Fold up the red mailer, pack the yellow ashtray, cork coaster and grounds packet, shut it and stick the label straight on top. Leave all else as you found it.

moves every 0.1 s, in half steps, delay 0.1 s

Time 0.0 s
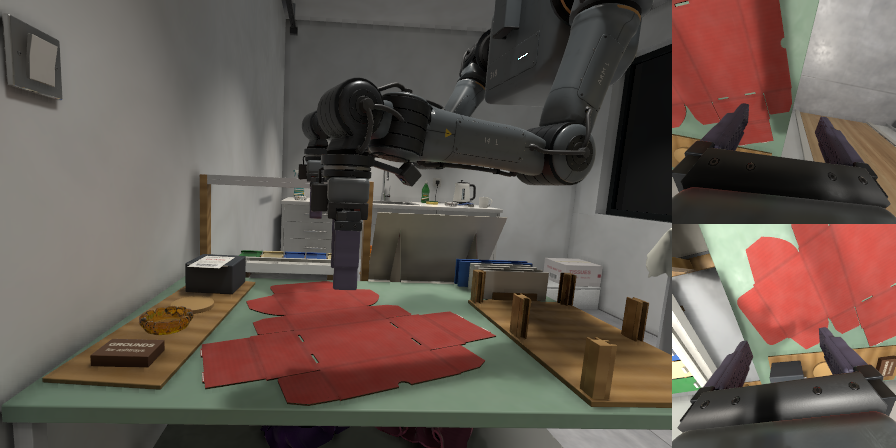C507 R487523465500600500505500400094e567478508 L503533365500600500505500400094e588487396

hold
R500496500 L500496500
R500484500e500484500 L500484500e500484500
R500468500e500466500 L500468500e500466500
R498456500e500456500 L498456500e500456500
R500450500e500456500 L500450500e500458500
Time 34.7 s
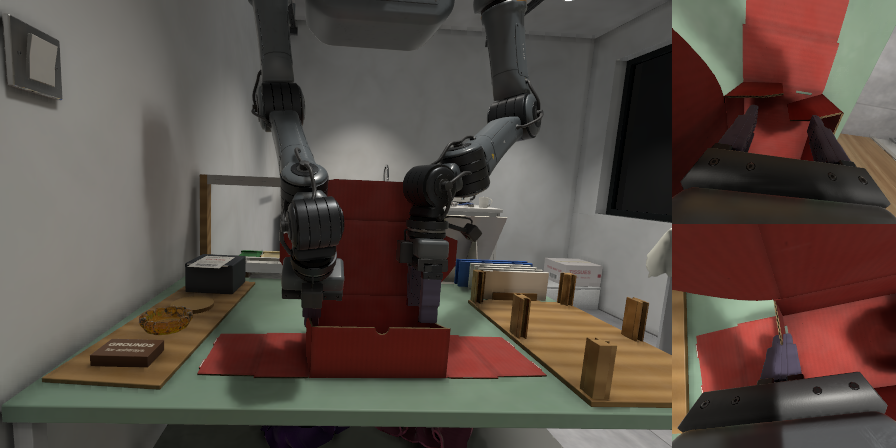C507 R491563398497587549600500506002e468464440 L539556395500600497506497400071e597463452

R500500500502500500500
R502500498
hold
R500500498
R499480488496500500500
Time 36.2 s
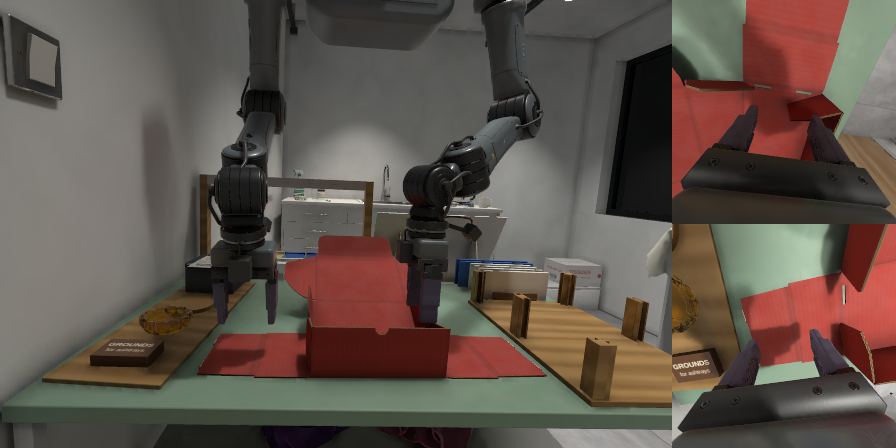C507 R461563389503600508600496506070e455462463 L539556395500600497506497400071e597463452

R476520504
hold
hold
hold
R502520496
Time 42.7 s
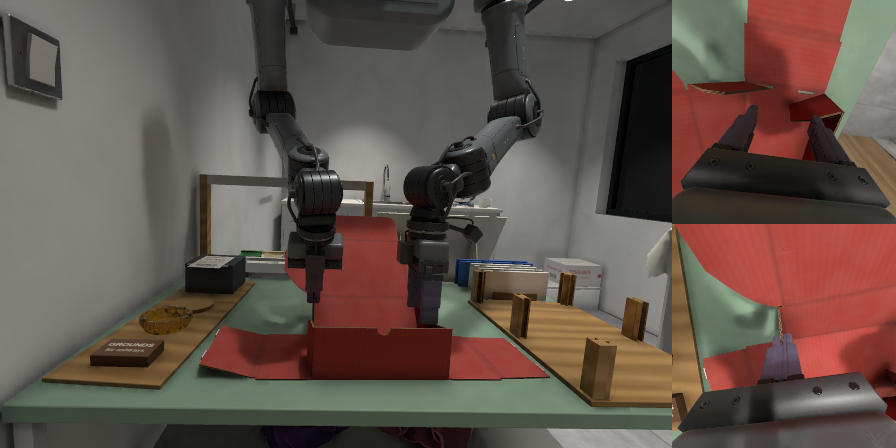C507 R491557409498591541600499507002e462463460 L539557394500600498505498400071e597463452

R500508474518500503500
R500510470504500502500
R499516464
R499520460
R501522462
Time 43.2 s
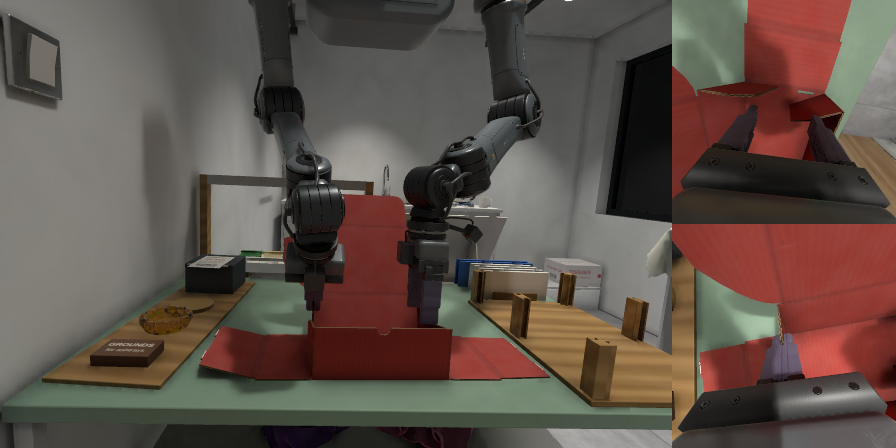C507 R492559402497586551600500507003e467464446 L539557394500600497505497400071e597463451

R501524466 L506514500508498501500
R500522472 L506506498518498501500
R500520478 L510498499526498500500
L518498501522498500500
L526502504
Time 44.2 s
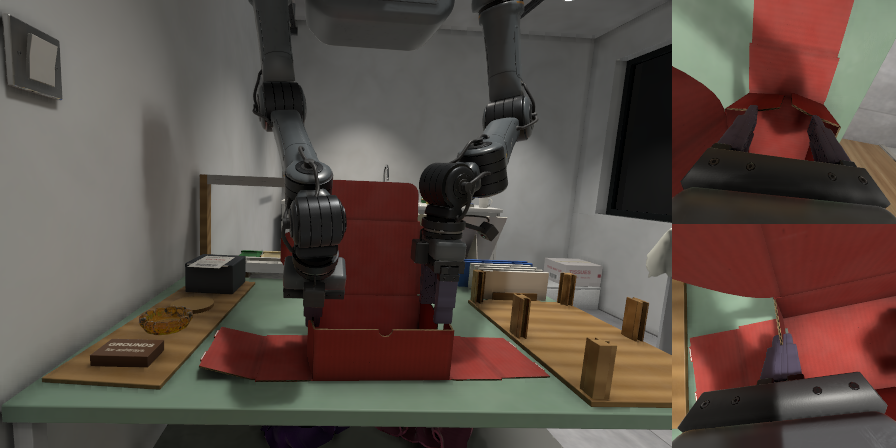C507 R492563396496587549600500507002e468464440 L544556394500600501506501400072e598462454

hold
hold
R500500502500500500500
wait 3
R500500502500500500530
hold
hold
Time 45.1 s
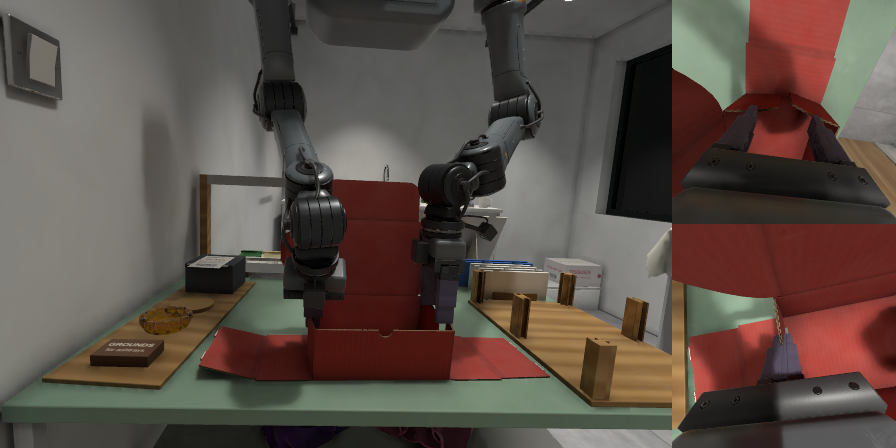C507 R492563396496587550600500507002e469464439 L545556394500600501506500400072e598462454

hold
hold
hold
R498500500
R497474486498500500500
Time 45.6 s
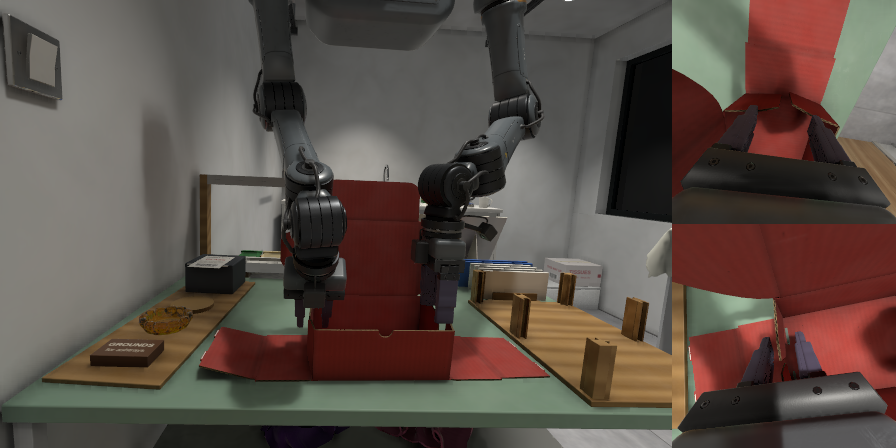C507 R492563396496587550600500507032e469464439 L545556394500600500506500400071e598462454

R495444465496500500468
R475450462488500499500
R448474468478498498500 L502514504500498500493
R427496480472498498500 L496516502
R417508482468498498500 L490518499500496500500
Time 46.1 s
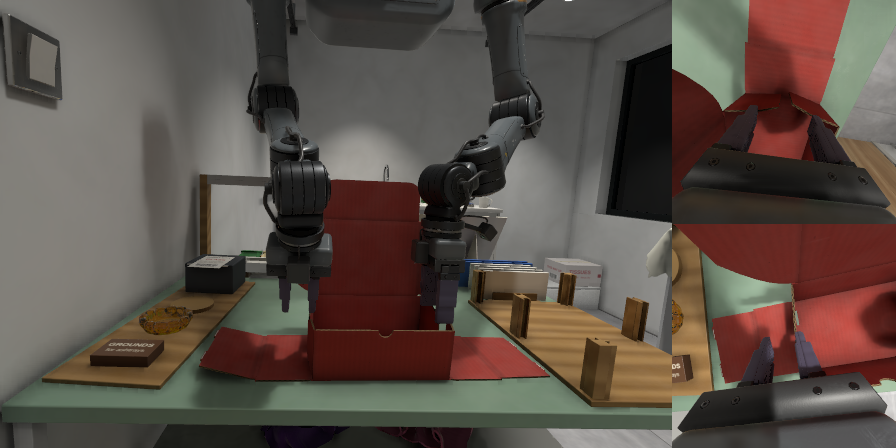C507 R482553388497593536600500508020e462464448 L545556394501600500507500400071e598462454

R413518487468498496500 L482520499
R410522491472500494500 L476522500
R408528497477502492500 L484520501
R408532499477500490500 L492520501
R409536503479500490500
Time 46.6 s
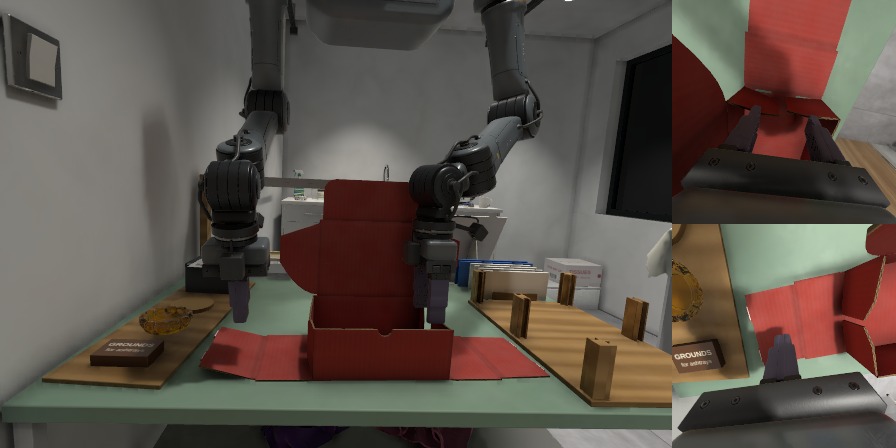C507 R458560385504599511599495509000e458463459 L541556394501600499509499400063e597463452

R414534501479502492500
R440522499484502495500
R476508502
hold
hold
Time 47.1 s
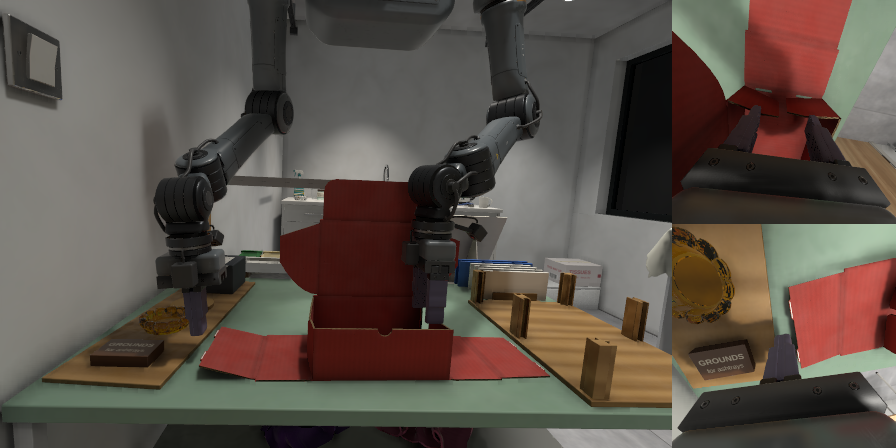C507 R446565386509600501599491509000e458463460 L541556394501600499508499400063e596463452

hold
hold
hold
R496500500
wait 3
R498518500
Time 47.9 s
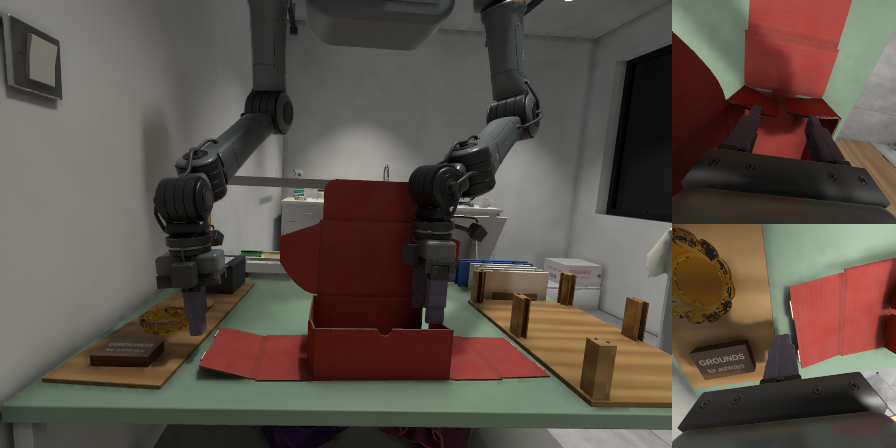C507 R446565386509600501599491509000e458463460 L541556394501600499508499400063e596463452

R498538500
R502544498500498500500
R510538501
R514520501
R514502503
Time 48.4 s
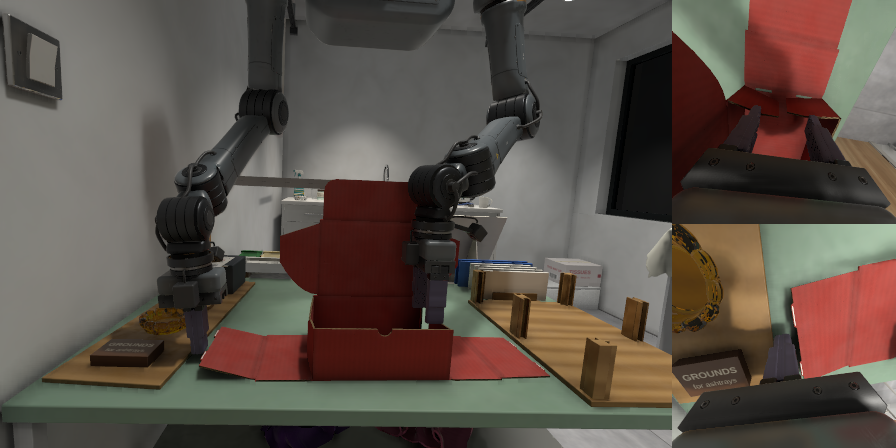C507 R447574386509600501599491509000e456464455 L541556394501600499508499400063e596463452

R512486501
R512474501500500498512
R516458499501500488500
R522448498502500478532
R531444492504500472500
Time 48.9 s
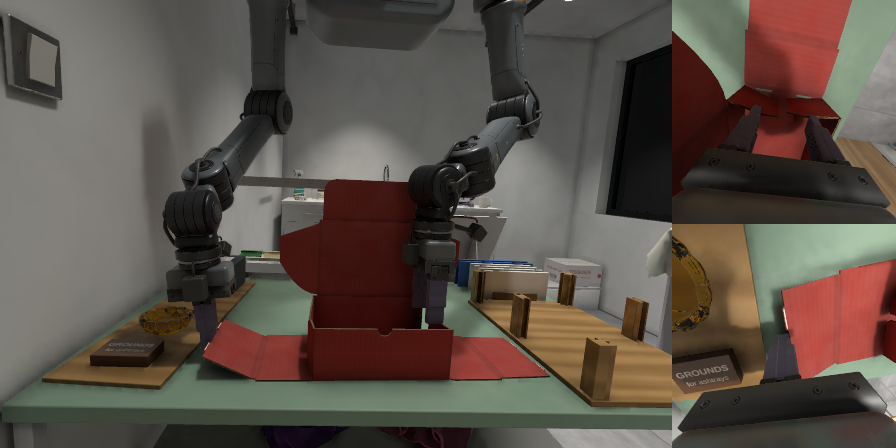C507 R451567386514599501599485509000e462463458 L541556394501600499508499400063e596463452

R537450489506500474500
R527470490503500484500e522500478
R510490497e481504492
Re460504501
Re458504501
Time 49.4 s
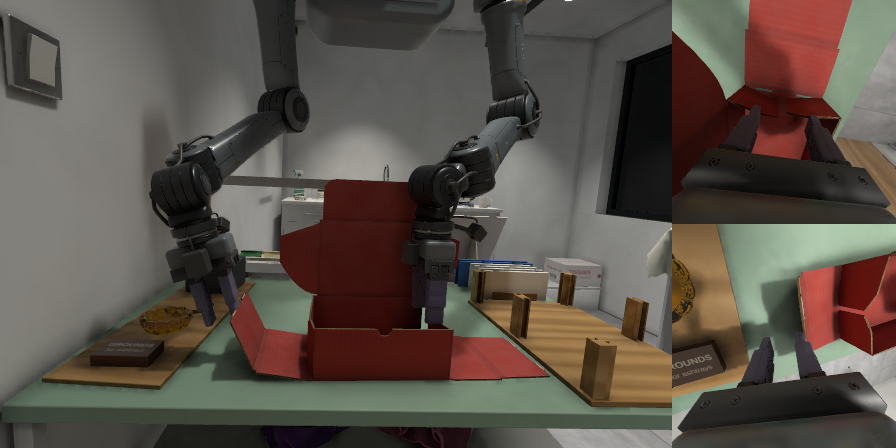C507 R456559384528596504595471509032e464464454 L541556394501600499508499400063e596463452

R504500500500500498520e460502497
R521488494503498488500e492502477
R541474487506498478540e528502452
R552476482506498472500
R553486484506498470540
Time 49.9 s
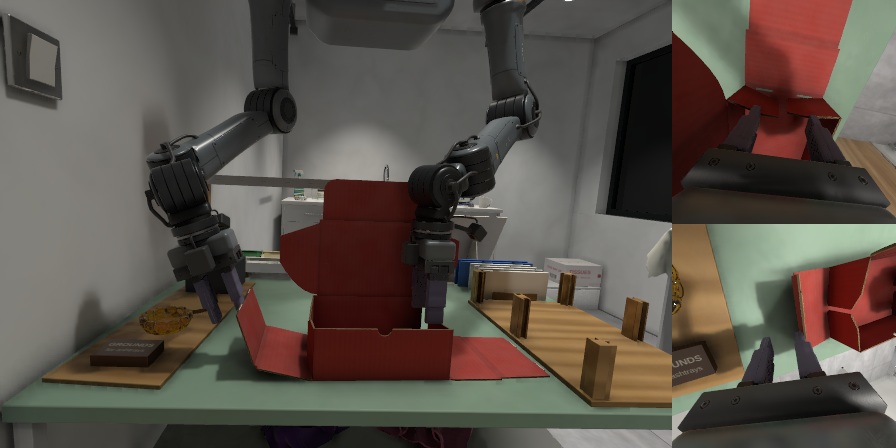C507 R462555383538592507592461508040e464464446 L541556394501600500508500400064e596463452

R555498486504500472533 L504520500
R559506490502500472500
R560510497502500472500
R558510500502500476500
R552510506501500484500
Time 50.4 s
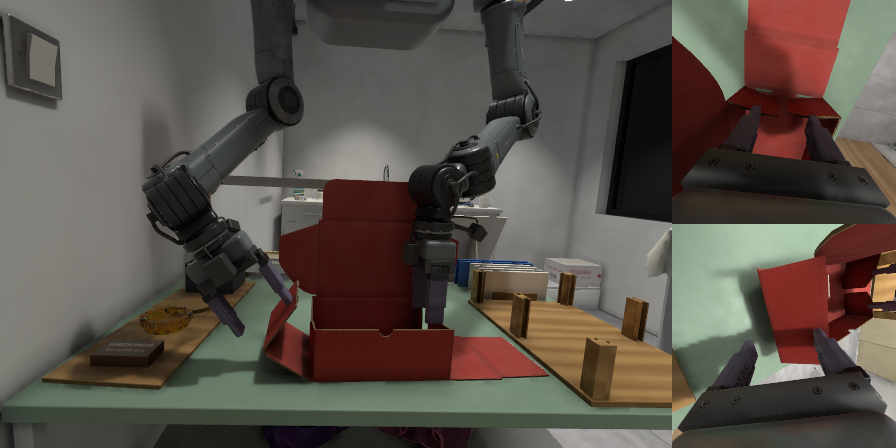C507 R477556381560579511579439507080e465463435 L541556394501600499509499400063e596463452

R547506510501500492494
R545502513502500504500
R541498517503498516488
R535496517504496522500e524500554
R531496516506494527495e504502552
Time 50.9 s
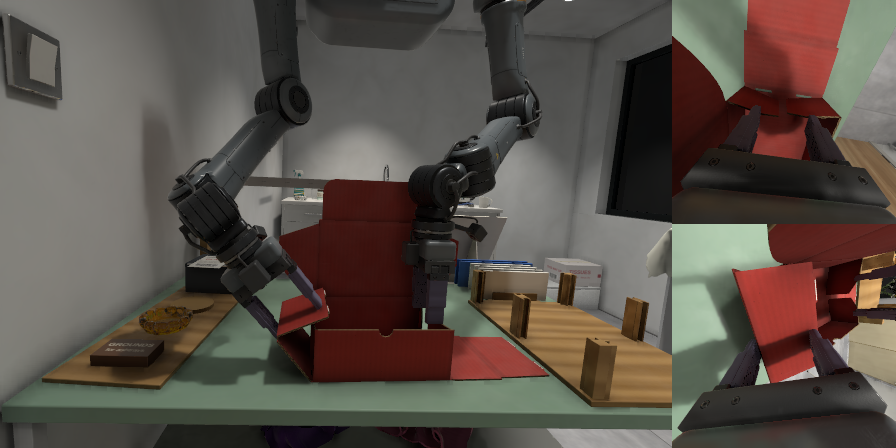C507 R489556384559580512580440507068e472463442 L541556394501600499508499400063e596463452

R529502520508492529500e497500544
R528506522512492529500
R522510524516492529500
R516514523518492529500
R510516521518492529500
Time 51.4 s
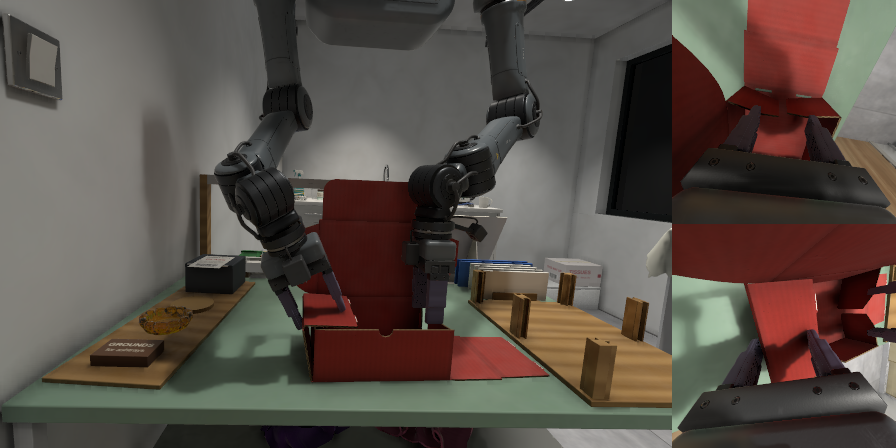C507 R497557389534591525592463508064e469463449 L541556394501600499508499400063e596463452

R502518522520494530484
R492522521520496528500
R485524519520496528469
R481524517516496525500
R479524516512498523460
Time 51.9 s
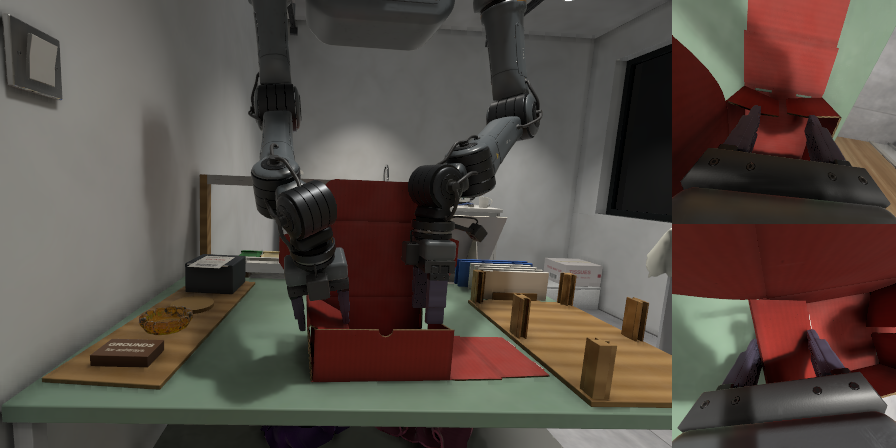C507 R497562393508591541599487509061e466464439 L541556394501600499508499400063e596463452

R468526520510500523462
R477520510505500518500
R485514507503500512500
hold
R495506508500500502494
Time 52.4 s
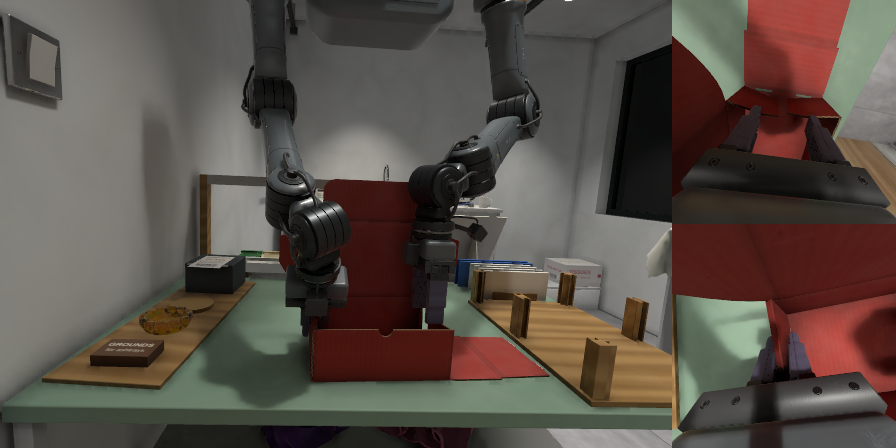C507 R492567396495588547600501509017e464463434 L541556394500600499508499400063e596463452

R496504506
R496508506
R494516506 L502516502
R492522505
R492524505 L502514504
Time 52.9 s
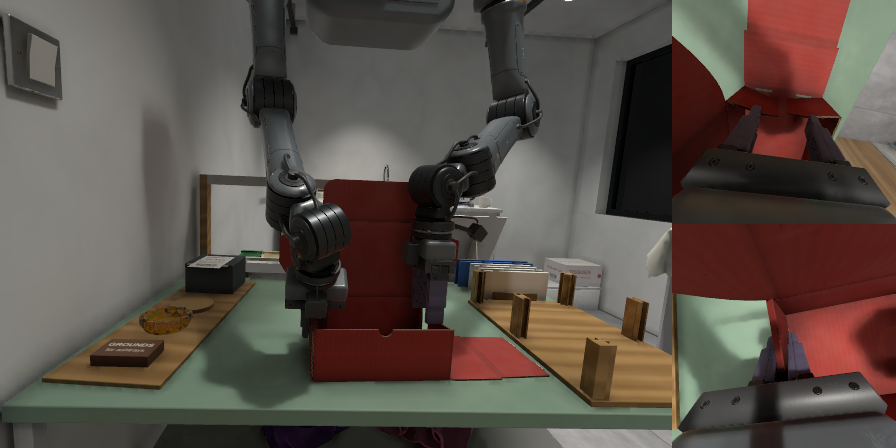C507 R492568396495588546600501510015e464463433 L541556394501600499508499400063e596463452

R493522508502502502500 L502512504
R493522510
R493522510
R493522512
hold
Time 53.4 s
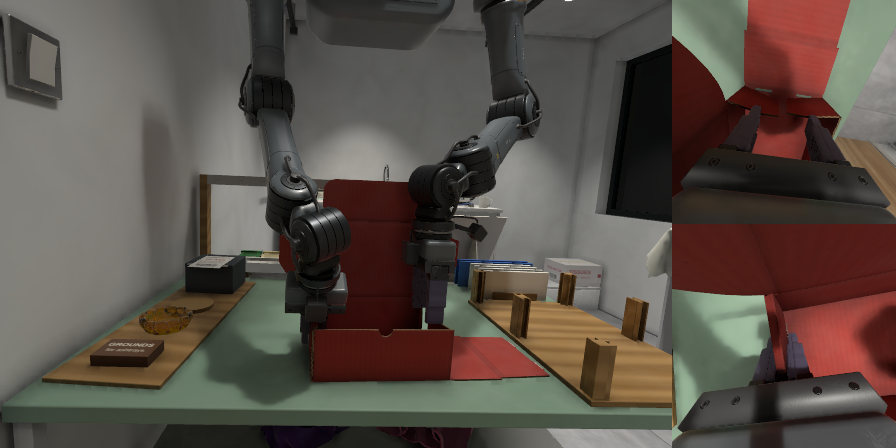C507 R492570395494591542599501511014e463463433 L541556394501600499508499400064e596463452

hold
R493516514512504503506
hold
hold
hold
hold
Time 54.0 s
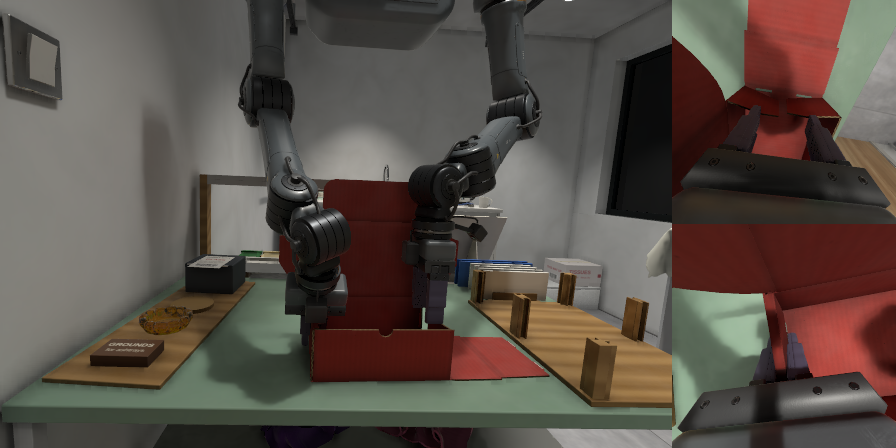C507 R492571395494591541599502510020e463463433 L541556394500600499508499400064e596463452

hold
R495514514 L504512504
R495516514 L516506505
L530496506502498500507
R495516514 L544482501502486500500
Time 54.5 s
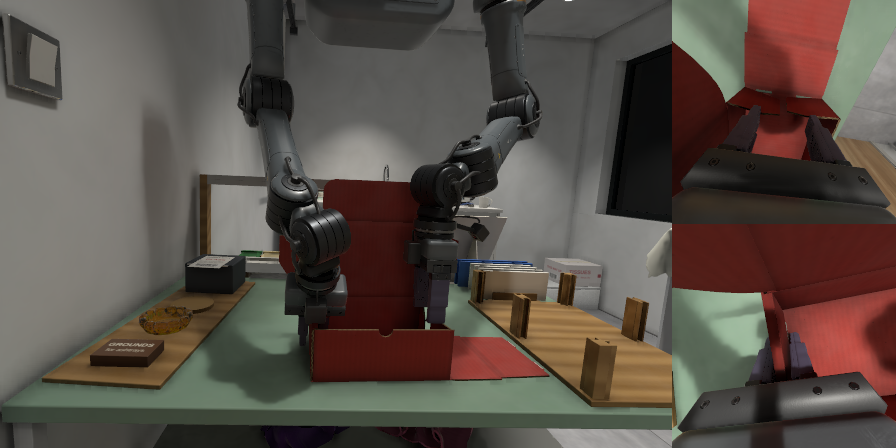C507 R492571395494591541599502510020e463464433 L544556394500600500509500400064e598462454

R495516514516502501489 L547470492500468502500
R495508514 L553484494500450500500
R493498514 L556506498500436500500
R493498514514502501500 L550520500500428500500
L542524503502426500500
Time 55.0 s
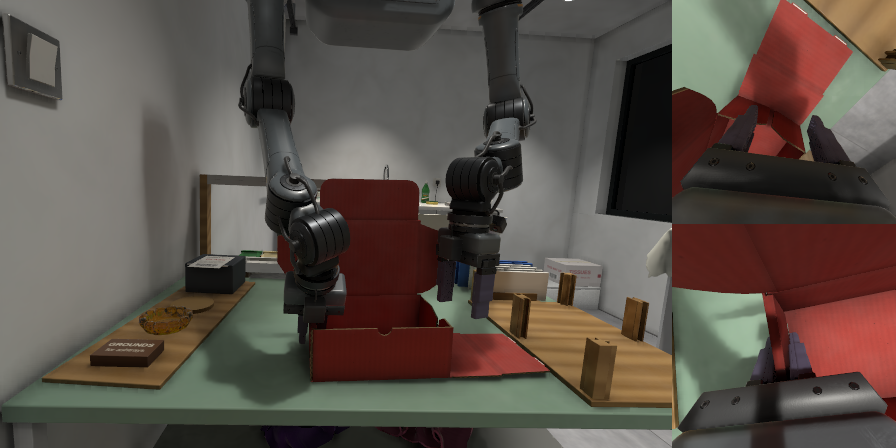C507 R491570395494590544600502510014e463464433 L558554393500600500555500416071e597462465

L530530506502426502500
R495504508 L521534508502428502500
R485504509 L516534505502428502500
R473504510506504500500 L516536505502428504500
R465504511 L514536507500428504500
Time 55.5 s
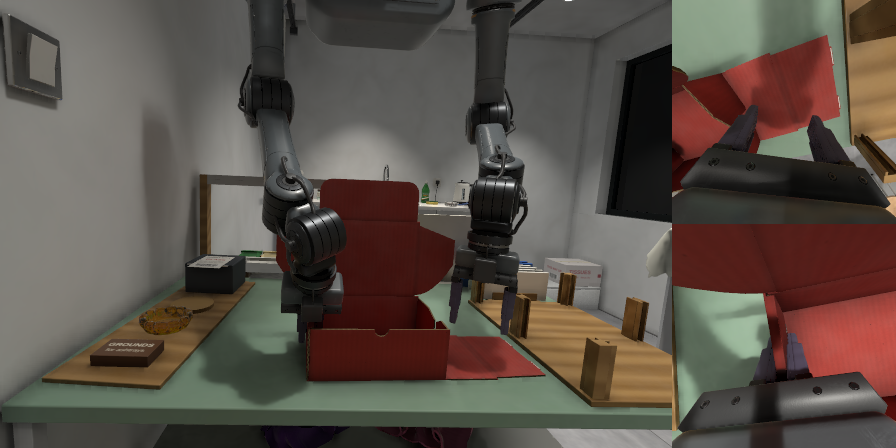C507 R489570396495590544600501509013e462464434 L564563394496600501596504471071e586463470

R465504509 L514534507500430502500
R467504508506504502500 L508522505502456500500
R465504505 L502508502500486500500
R465504507506504500500
R467504508506504500500
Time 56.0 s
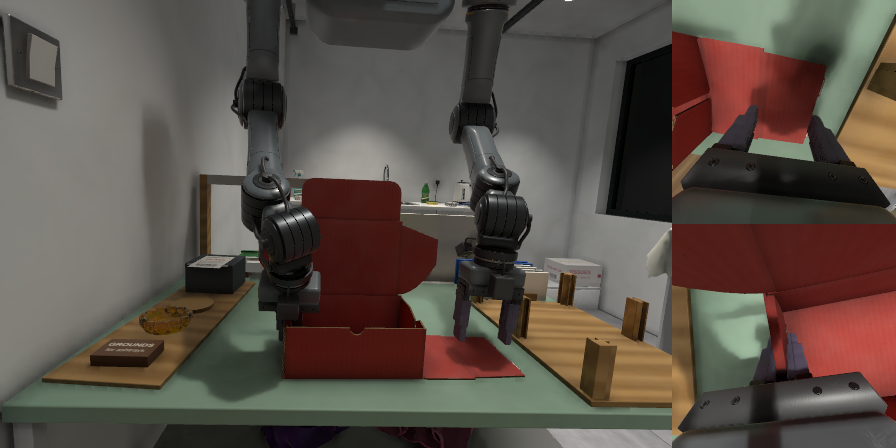C507 R480570397496590544600501507013e458464437 L566567396495600500600505505071e580463471

R477506506
R490508505 L498500500500500500500
R496510506508504503500 L500502500
hold
hold
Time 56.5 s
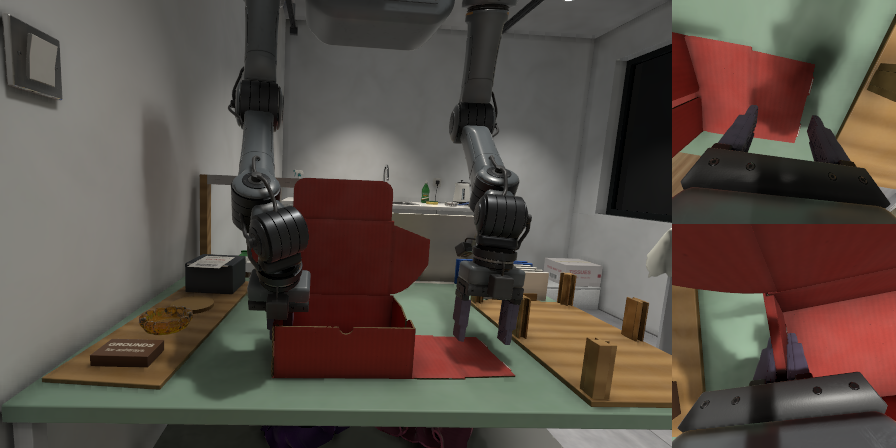C507 R478570397496590544600501507013e457464438 L566568396495600500600505505071e580463470

hold
hold
L498520504500498500500
L495538508
L494536506500498500500
L494526502
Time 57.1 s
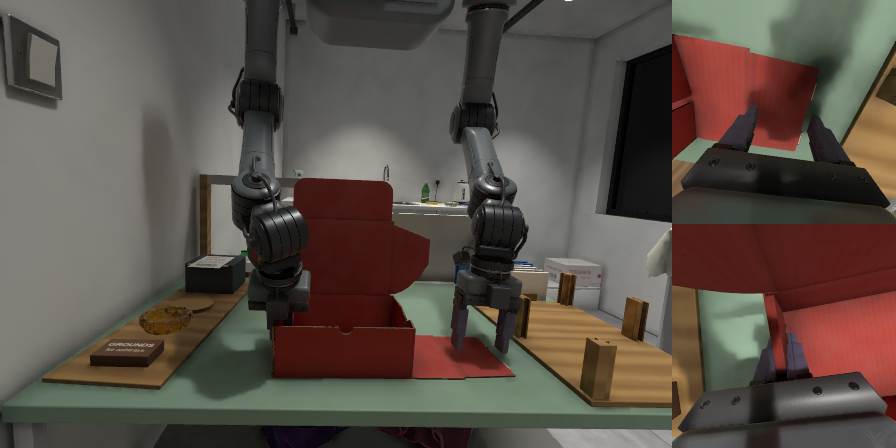C507 R478570397496590544600501507013e457464438 L565573396495600500600505506071e580463468

L496514500
L494504502
L488502501
L482502501
L482498501
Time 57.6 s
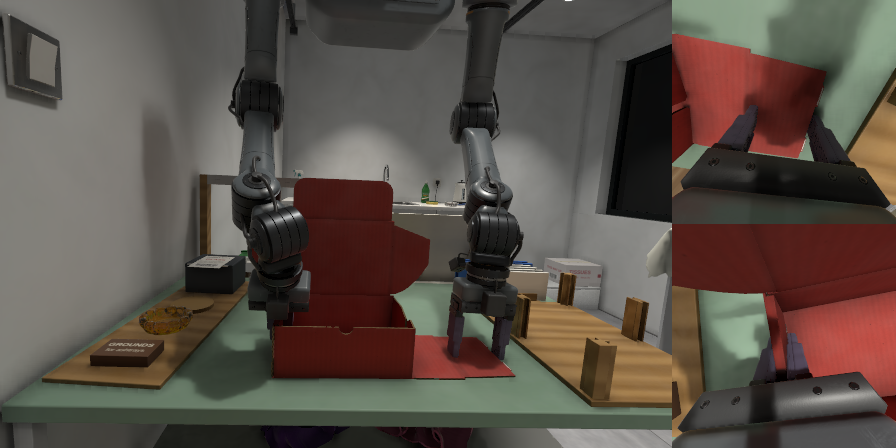C507 R478570397496590544600502507013e457464438 L564575396496600500600504507072e579463466

L484492501
L484478501
L484464501
L476456500
L468454500
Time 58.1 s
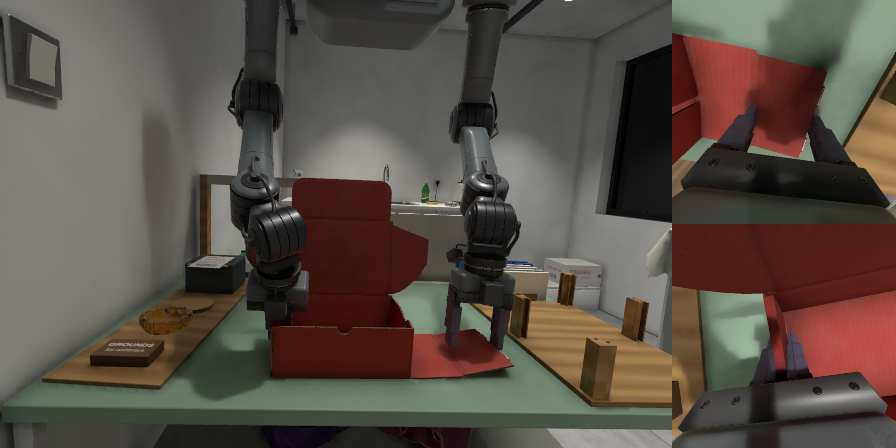C507 R477570397496590544600502507013e457464438 L562568396496600500600504507072e579463470

L460458499
L454462498
L450470498
L460478499500500506460
L516480503501500508460
